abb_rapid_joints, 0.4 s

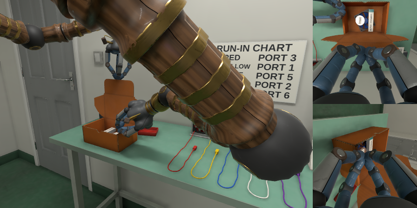R joints 61 49 -102 107 89 -53 -8, 572 12 108, 0 82 -58, 72 40 57, 6, tips 0 -14 177, 10 0 178, -2 12 178, -11 -2 178. L joints 30 77 -74 90 85 -111 13, 695 113 313, -17 0 -99, -69 72 12, 1, tips 0 12 178, 13 2 179, 0 -8 178, -13 2 179. Torso joints 407. Base. Camera -36 -491 416, 85 46 -25, 47 -88 0
T_ROB_R: MoveAbsJ [61.3,49.0,-102.2,107.3,88.5,-53.2,-8.0], vmax, fine, tool0;
T_ROB_R: g_MoveTo 6.3;
T_ROB_R: Set_thumb [0.0,-14.2,177.4];
T_ROB_R: Set_index [10.0,0.2,178.2];
T_ROB_R: Set_middle [-2.4,11.7,178.3];
T_ROB_R: Set_ring [-10.6,-2.1,178.2];
T_ROB_L: MoveAbsJ [29.5,76.8,-73.8,89.6,84.6,-111.0,13.0], vmax, fine, tool0;
T_ROB_L: g_MoveTo 0.9;
T_ROB_L: Set_thumb [0.0,12.4,178.0];
T_ROB_L: Set_index [13.1,2.3,178.9];
T_ROB_L: Set_middle [0.4,-8.0,178.2];
T_ROB_L: Set_ring [-12.9,2.1,178.8];
Set_torso [406.7];
Set_base [0.0,0.0,0.0];

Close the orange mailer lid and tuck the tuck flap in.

T_ROB_R: MoveAbsJ [61.1,48.8,-102.4,106.5,88.5,-53.1,-8.5], vmax, fine, tool0;
T_ROB_R: g_MoveTo 0.0;
T_ROB_R: Set_thumb [0.0,-7.5,174.1];
T_ROB_R: Set_index [0.0,0.6,172.2];
T_ROB_R: Set_middle [-2.3,0.1,172.4];
T_ROB_R: Set_ring [-0.3,-1.4,172.0];
T_ROB_L: MoveAbsJ [33.2,78.4,-77.8,97.2,84.3,-105.9,16.8], vmax, fine, tool0;
T_ROB_L: g_MoveTo 0.1;
T_ROB_L: Set_thumb [0.0,10.2,176.4];
T_ROB_L: Set_index [8.4,2.1,176.2];
T_ROB_L: Set_middle [1.0,-4.3,176.1];
T_ROB_L: Set_ring [-8.6,2.6,176.9];
